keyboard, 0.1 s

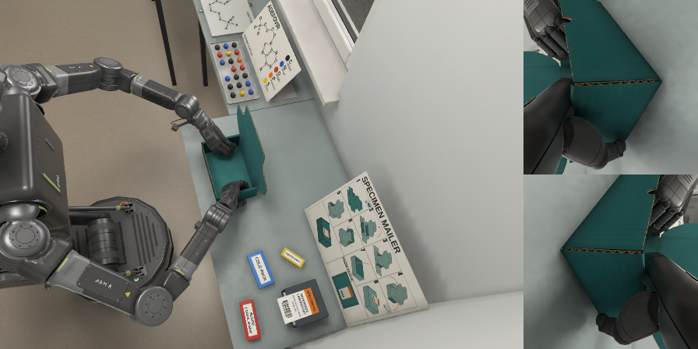R 47 1172 450, 64 75 19, -29 0 96, 22, tips 15 28 124, 21 65 125, 4 66 125, -13 66 122, -28 68 109. L -21 1178 665, 63 75 19, -30 1 95, 23, tips 15 -28 124, 21 -66 125, 4 -66 126, -13 -66 121, -28 -68 109. Base. Camera 1200, 9 90 42, 99 -10 0

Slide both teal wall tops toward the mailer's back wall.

R> a3 r5 s1 k1 j1 z8 thumb 0 -2 0 index 0 1 0 middle 0 1 0 ring 0 1 0 little 0 1 0 L> a3 r5 s1 j2 z6 thumb 0 1 0 index 0 -2 0 middle 0 -2 0 ring 0 -2 0 little 0 -2 0
